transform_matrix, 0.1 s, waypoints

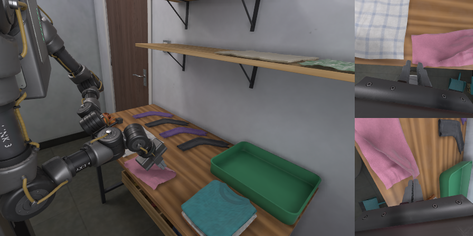R 456 -110 89, 54 12 -83, 81 17 56, 2. L 338 87 70, 49 10 -86, 5 -99 -9, 18. Base. Camera 183 -663 585, 47 78 -41, 87 -49 5
right matrix: -0.208 0.814 0.543 0.456 0.978 0.173 0.116 -0.110 0.000 0.555 -0.832 0.089; gripper: 0.002
left matrix: 0.867 0.054 0.495 0.338 0.004 -0.995 0.102 0.087 0.498 -0.087 -0.863 0.070; gripper: 0.018
base: 0.000 0.000 0.000

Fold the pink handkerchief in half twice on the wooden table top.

right matrix: -0.208 0.826 0.523 0.466 0.978 0.177 0.109 -0.110 -0.003 0.534 -0.845 0.089; gripper: 0.000
left matrix: 0.868 0.054 0.493 0.338 0.007 -0.995 0.097 0.087 0.496 -0.081 -0.864 0.070
